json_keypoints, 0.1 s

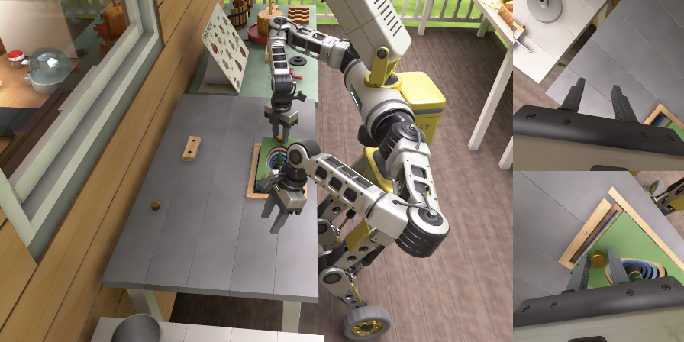R 310 -122 79, 0 1 -100, -67 74 0, 32. L 396 332 170, 36 11 -93, 30 -95 0, 45. Base. Camera 480 1007 956, -5 -74 -67, -100 9 -2
{"right": {"points": [309.8, -123.1, 198.9, 327.1, -141.6, 78.8, 292.4, -103.2, 79.0]}, "left": {"points": [353.2, 318.3, 280.7, 406.2, 300.7, 169.6, 386.7, 362.6, 169.5]}, "base": [0.0, 0.0, 0.000]}

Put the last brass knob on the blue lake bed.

{"right": {"points": [309.8, -121.9, 199.1, 327.1, -141.3, 79.1, 292.3, -103.0, 79.1]}, "left": {"points": [353.0, 318.4, 280.8, 406.0, 300.8, 169.7, 386.6, 362.7, 169.6]}}
